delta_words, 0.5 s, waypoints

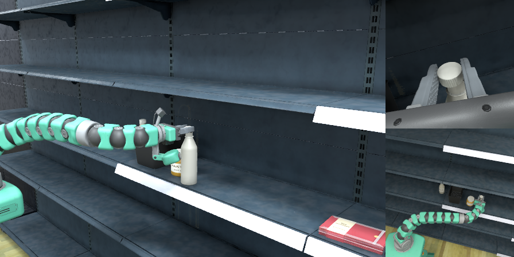R -21 318 1421, 80 -1 60, 60 -1 -80, 32. Camera 541, 0 22 98, 100 0 0

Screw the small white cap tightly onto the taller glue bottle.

R right 2 down 3 away 1 tipaway 0 close 10
